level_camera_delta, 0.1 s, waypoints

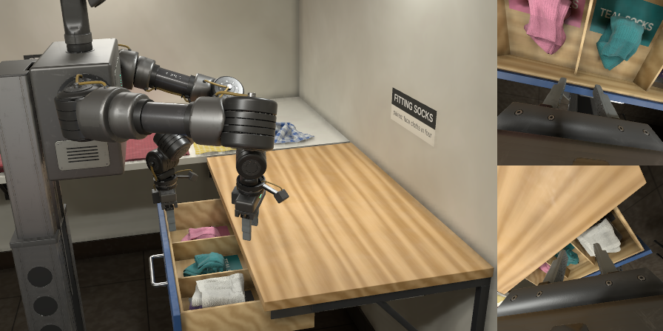R -19 691 1313, -4 98 20, -30 18 -94, 50. L -261 805 1581, 4 100 1, 20 1 -98, 51. Base. Camera 1608, -1 37 93, 100 3 0

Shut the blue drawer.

R500500500500499500500 L471505455501500494485
